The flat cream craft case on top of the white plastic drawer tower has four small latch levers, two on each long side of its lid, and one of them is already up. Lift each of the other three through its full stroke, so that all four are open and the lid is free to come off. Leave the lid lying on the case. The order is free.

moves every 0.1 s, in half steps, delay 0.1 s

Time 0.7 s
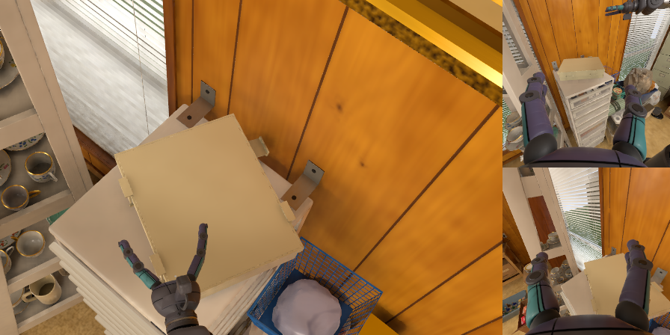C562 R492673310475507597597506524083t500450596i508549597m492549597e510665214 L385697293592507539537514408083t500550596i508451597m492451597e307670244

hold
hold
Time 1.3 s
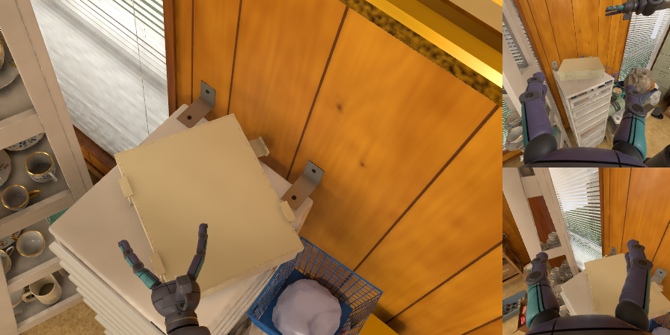C562 R492673310475507597597506524083t500450596i508549597m492549597e511667214 L385697293592507539537514408083t500550596i508451597m492451597e307670244

Re502502499
Re502502499
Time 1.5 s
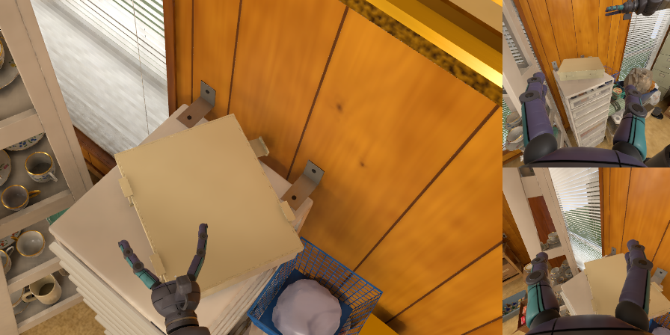C562 R492673310475507597597506524083t500450596i508549597m492549597e511667214 L385697293592507539537514408083t500550596i508451597m492451597e307670244

Re502508499
Re502510499
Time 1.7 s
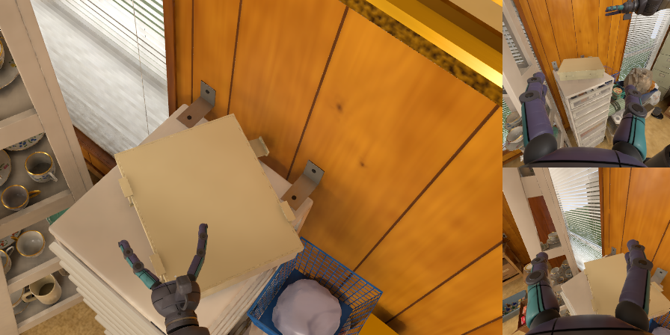C562 R492673310475507597597506524083t500450596i508549597m492549597e511667214 L385697293592507539537514408083t500550596i508451597m492451597e307670244

Rt500501500i500499500m500499500e500500500
R500504513496504501500t500504500i500496500m500496500e507512515
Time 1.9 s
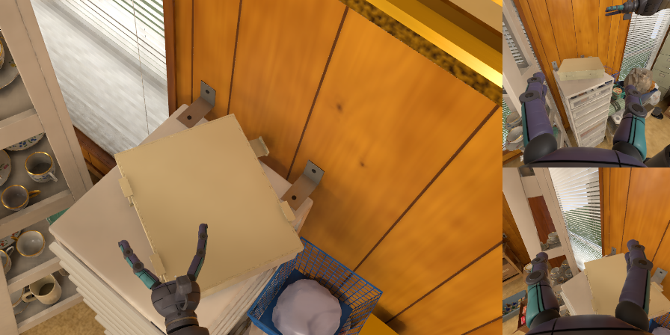C562 R492673310475507597597506524083t500450596i508549597m492549597e511667214 L385697293592507539537514408083t500550596i508451597m492451597e307670244

R502512532490508500500t500508500i500492500m500492500e513514535
R500528560478512502500t500510500i500490500m500490500e523520566
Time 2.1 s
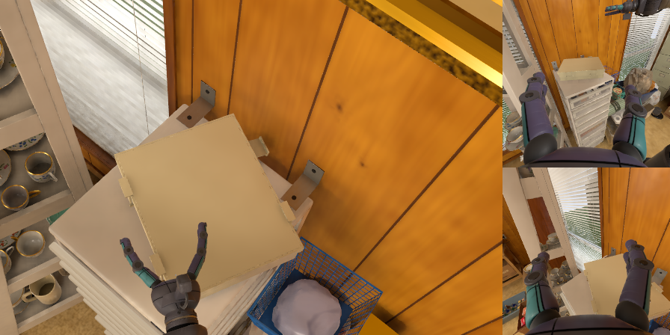C562 R492673311477506597597506523082t500453596i508546597m492546597e511667214 L385697293592507539537514408083t500550596i508451597m492451597e307670244

R494542585468516502500t500511500i500490500m500490500
R488548593463518502500t500508500i500490500m500490500
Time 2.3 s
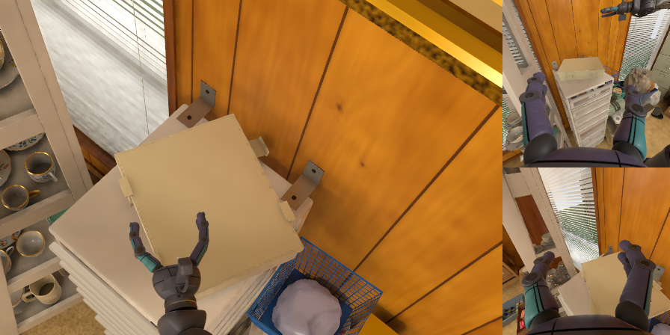C562 R493676318482513598598509517068t500460596i508539597m492539597e513669219 L385696293592507539537514408083t500550596i508451597m492451597e307670244

R486540581468518502500t500507500i500489500m500489500
R486536571473520504500t500505500i500489500m500489500
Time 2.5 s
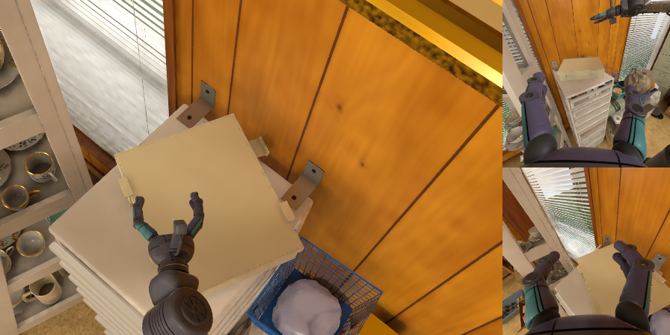C562 R491681328488526596599511509057t500465596i508534597m492534597e515672232 L385697294592507539537514408083t500550596i508451597m492451597e307670244

R483536565473520504500t500505500i500489500m500489500
R480534560474520503500t500506500i500489500m500489500
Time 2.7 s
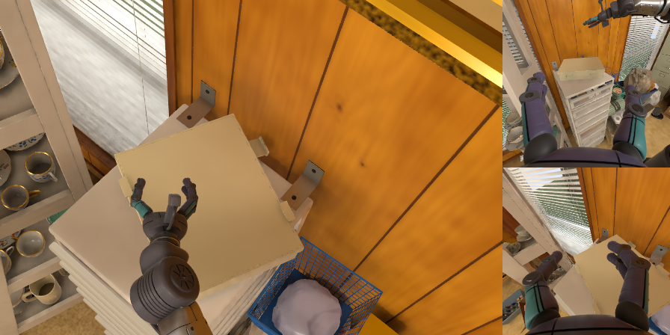C562 R489685335494536593599514501048t500468597i508527597m492527597e515676243 L385697293592507539537514408083t500550596i508451597m492451597e307670244

R477534557474520503500t500508500i500489500m500489500
R476534553473520504500t500508499i500489499m500489499
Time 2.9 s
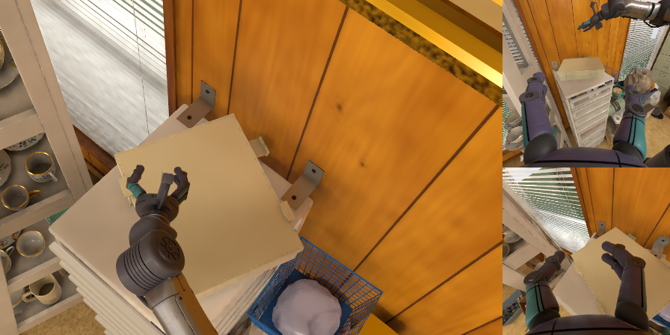C562 R487689342501545589599515492038t500471597i508521597m492521597e513679253 L385697293592507539537514408083t500550596i508451597m492451597e307670244

R475534546473520504500t500508499i500494499m500494499e456526579
R473534540473518504500t500509500i500495500m500495500
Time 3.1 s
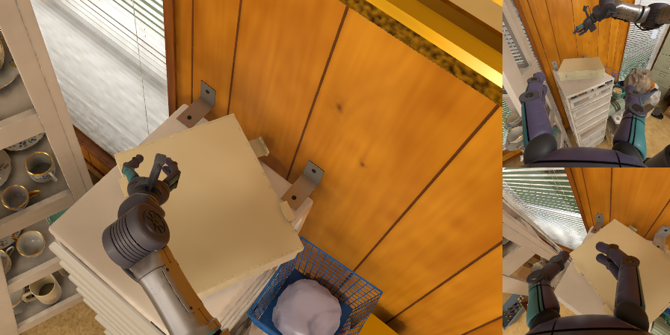C562 R485693348506554584597515483027t500476596i508514597m492514597e509682262 L385697294592507539537514408083t500550596i508451597m492451597e307670244

R472534538471518503500t500510500
R472530536473520501500t500506499i500494499m500494499
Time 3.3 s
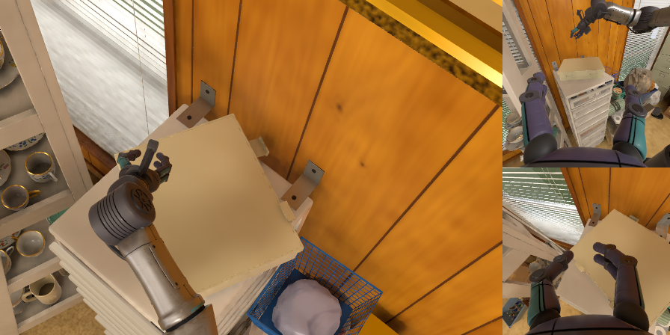C562 R482697352511563577596515475019t500482596i508512597m492512597e504684270 L385697293592507539537514408083t500550596i508451597m492451597e307670244

R468528531474520503500t500501500i500499500m500499500
R467526527474518503500t500502500
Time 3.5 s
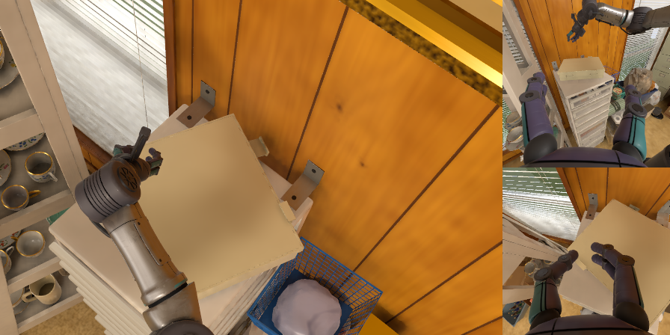C562 R479701356516571569593512466012t500486596i508510597m492510597e498685277 L385697293592507539537514408083t500550596i508451597m492451597e307670244

R469526525473518504500t500506498i500496498m500496498
R469524522473520504500t500502500i500502500m500502500
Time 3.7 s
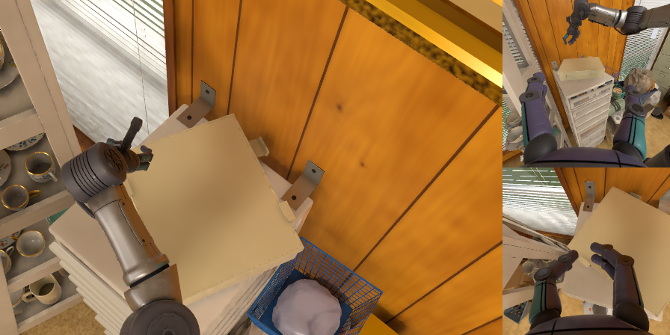C562 R475704359519578560591510459013t500486596i508510597m492510597e491684282 L385697293592507539537514408083t500550596i508451597m492451597e307670244

R467522519474520503500i500502500m500502500
R469518515477516503500t500499501i500503501m500503501
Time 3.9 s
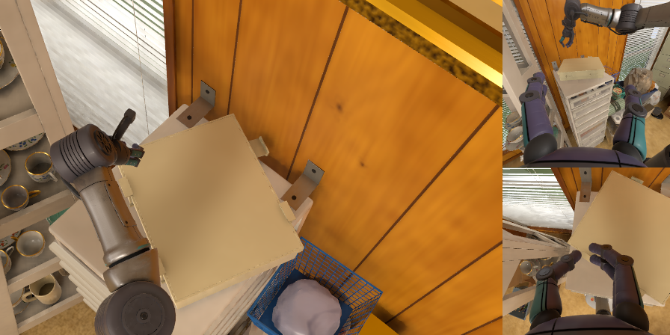C562 R472707361522584550587506451009t500489595i508509596m492509596e484683287 L385697293592507539537514408083t500550596i508451597m492451597e307670244

R473514511480514504500
R482508507486510501500
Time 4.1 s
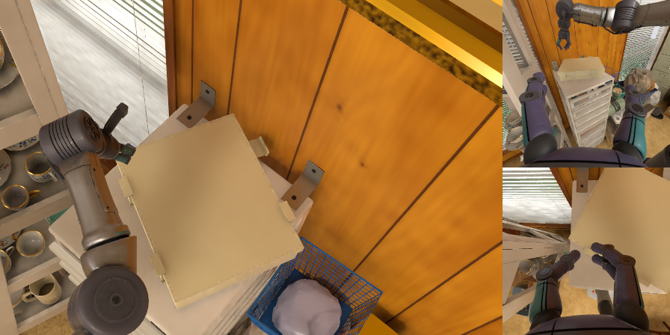C562 R468709362523588541584503446012t500488596i508511597m492511597e475681291 L385697294592507539537514408083t500550596i508451597m492451597e307670244

R490504503490506500500
R496502501
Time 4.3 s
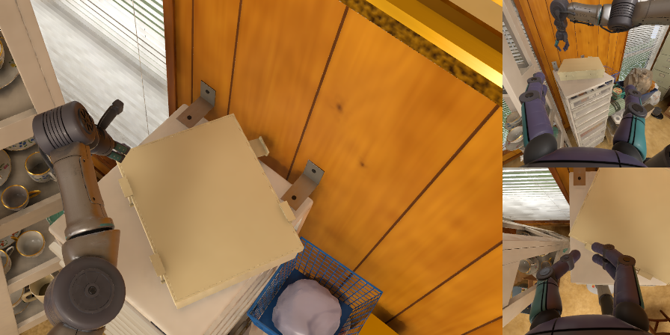C562 R466710363524590536582501443012t500488596i508511597m492511597e468680293 L385697293592507539537514408083t500550596i508451597m492451597e307670244

hold
hold
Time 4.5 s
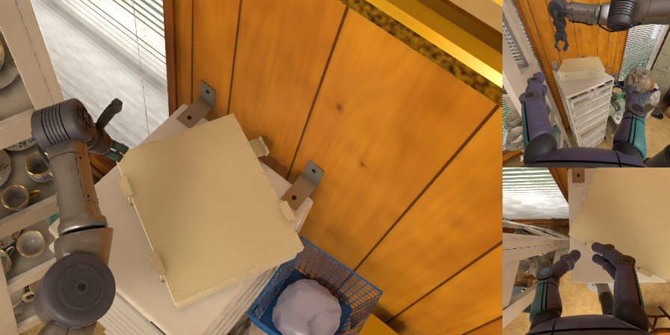C562 R466710363524591534582500443012t500488596i508511597m492511597e465679294 L385697293592507539537514408083t500550596i508451597m492451597e307670244

hold
R500506500e498508501 L500506500e500506500
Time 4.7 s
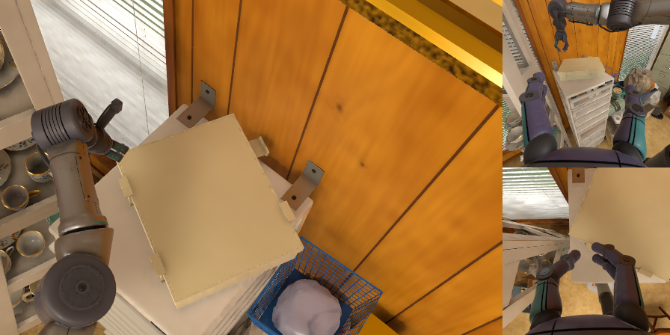C562 R466710363524591535582500443012t500488596i508511597m492511597e465679294 L385697293592507539537514408083t500550596i508451597m492451597e307670244

R500520500e498520501 L500518500e500520500
R500534500e500534500 L500534500e500534500
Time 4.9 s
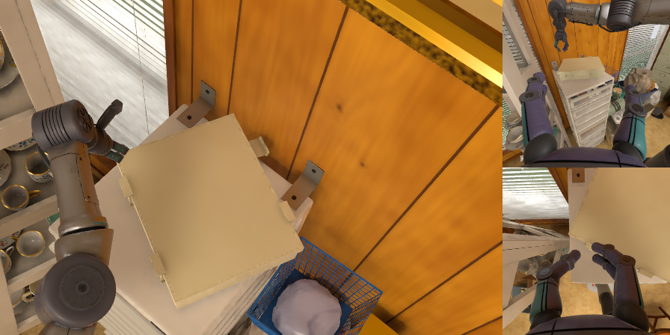C562 R466711363524591535582500443012t500488596i508511597m492511597e465679294 L385698293592507539537514408083t500550596i508451597m492451597e307671244

R502546499e500546500 L502546499e500544500
R502554499e502552499 L502554499e500550503
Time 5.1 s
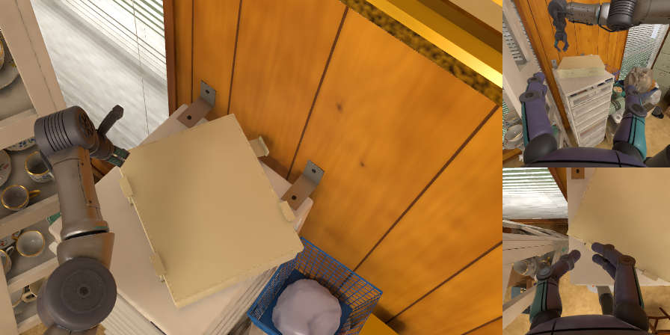C562 R466716363524591535582500443012t500488596i508511597m492511597e465683294 L385702294592507539537514408083t500550596i508451597m492451597e307674244

R500544500e502542499 L500544500e500542503
R500536500e500534500 L499536498e500536500
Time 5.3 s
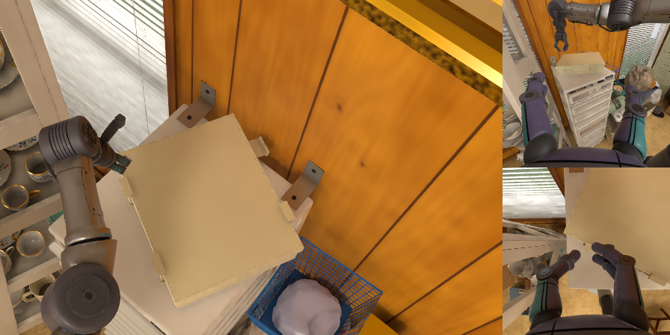C562 R466721363524591534582500443012t500488596i508511597m492511597e465689294 L385707293592507539537514408083t500550596i508451597m492451597e307680245

R499532498e500532500 L499532498e500532497
R499536498e500538500 L500538500e500538500
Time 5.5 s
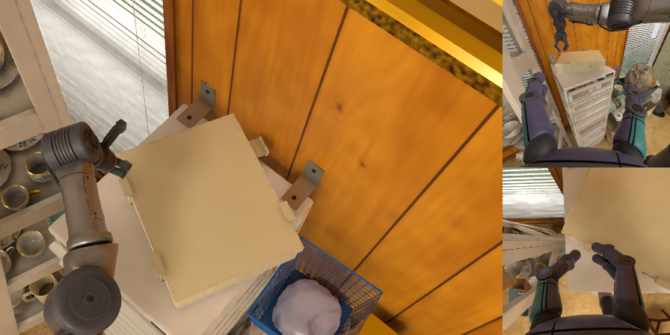C562 R466726363524591534582500443012t500488596i508511597m492511597e465692294 L385712293592507539537514408083t500550596i508451597m492451597e307684245

R502536499e500540500 L502538499e500540500
R500532500e500534500 L502532499e500534500
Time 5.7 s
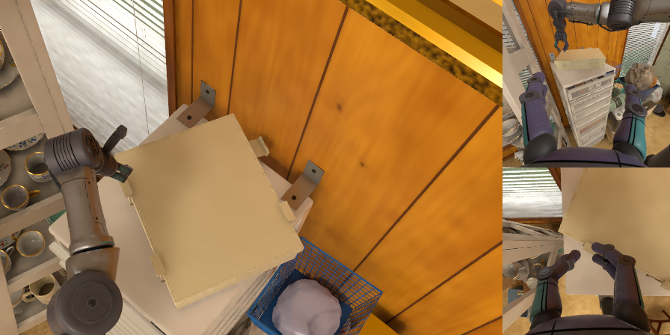C562 R466730363524591535582500443012t500488596i508511597m492511597e466697294 L385716293592507539537514408083t500550596i508451597m492451597e307688245

R500528500e498530501 L500528500e502530499
R502520499e497526500 L500520500e499526496
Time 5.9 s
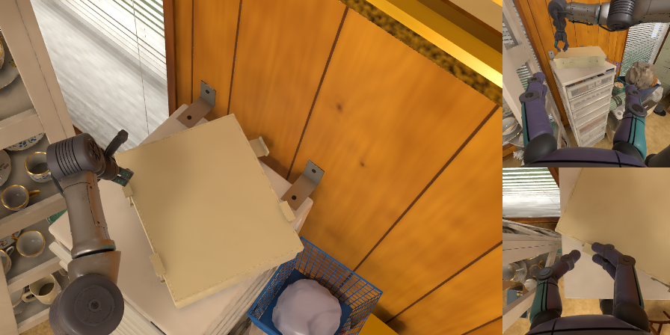C562 R466733363524591535582500443012t500488596i508511597m492511597e466700294 L385720293592507539537514408083t500550596i508451597m492451597e307692245

hold
hold
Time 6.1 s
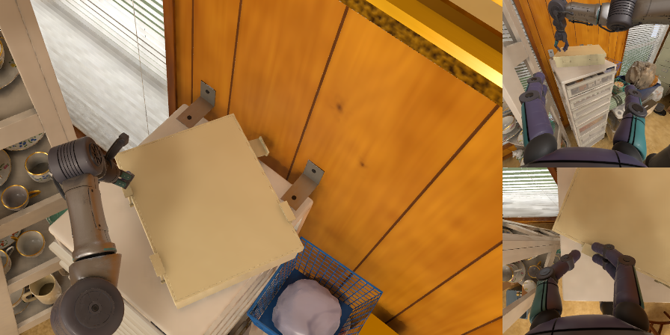C562 R466735363524591535582500443012t500488596i508511597m492511597e465704294 L385721293592507539537514408083t500550596i508451597m492451597e307695244

hold
hold
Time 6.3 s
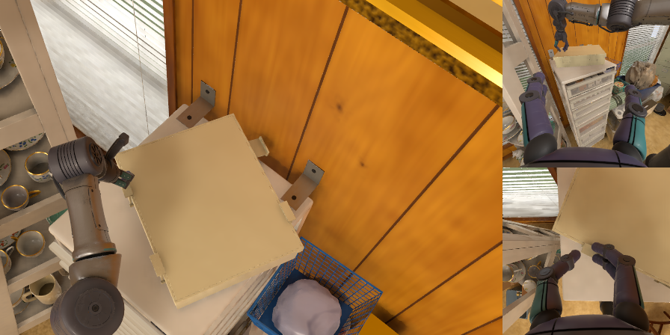C562 R466735363524591535582500443012t500488596i508511597m492511597e465704294 L385721293592507539537514408083t500550596i508451597m492451597e307695244

hold
R500502500
